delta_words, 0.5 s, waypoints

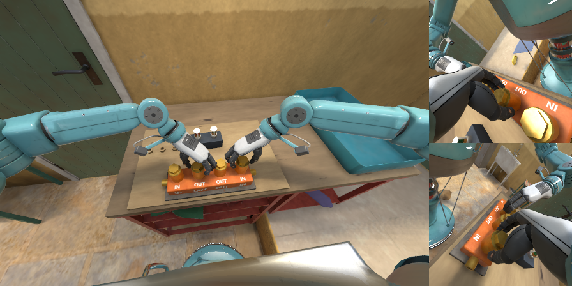R 96 421 255, 1 100 0, -99 1 -11, 48, tips 14 15 124, 23 78 125, 7 79 125. L -55 421 235, 0 100 2, -95 0 30, 48, tips 17 -15 124, 24 -78 125, 6 -78 125. Base. Head -8 51. Camera 535, 0 78 63, 100 0 0

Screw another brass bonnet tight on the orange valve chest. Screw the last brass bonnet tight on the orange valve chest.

R left 1 up 1 near 1 ccw 47 open 1t501500500i500500500m500500500 L right 1 near 1 ccw 49 open 1t498500500i500499500m500500500 B500500500 E500500
